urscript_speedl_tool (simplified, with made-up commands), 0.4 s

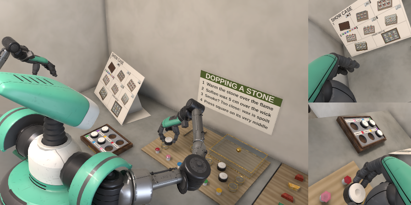R 80 828 995, 0 100 0, -95 0 33, 33, tips 15 22 125, 24 70 126, 6 70 125, -10 42 56, -22 41 51. L -511 607 1165, 0 100 0, -59 0 -81, 96, tips 15 12 123, 21 -106 124, 4 -106 125, -13 -107 122, -28 -104 102. Base. Camera 932, 1 53 85, 100 -1 0

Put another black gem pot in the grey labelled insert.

right: speedl(in_tool([-0.012, 0.233, 0.000, 0.02, 0.01, -0.12]), a=5)
right: rq_move(206)
right: set_thumb([0.000, 0.000, 0.000])
right: set_index([0.000, 0.000, 0.000])
right: set_middle([0.000, 0.000, 0.000])
right: set_ring([-0.001, 0.003, -0.002])
right: set_little([0.000, 0.000, 0.000])
left: speedl(in_tool([0.000, 0.000, 0.000, 0.00, 0.00, 0.00]), a=5)
left: rq_move(0)
left: set_thumb([0.000, 0.000, 0.000])
left: set_index([0.000, 0.000, 0.000])
left: set_middle([0.000, 0.000, 0.000])
left: set_ring([0.000, 0.000, 0.000])
left: set_little([0.000, 0.000, 0.000])
set_base([0.000, 0.000, 0.000])
